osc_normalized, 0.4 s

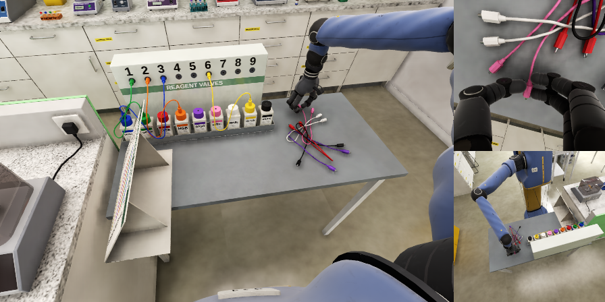R 850 -579 826, 0 0 -100, -21 98 0, 6, tips 0 -17 158, 15 11 160, -15 13 160. Base. Camera 132 -28 1507, 62 -16 -77, -25 -97 0

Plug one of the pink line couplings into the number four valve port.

[0.000, 0.000, 0.000, 0.000, 0.000, 0.000, 1.00, 0.000, 0.000, 0.000, 0.000, 0.000, 0.000, 0.000, 0.000, 0.000, 0.000, 0.000, 0.000]
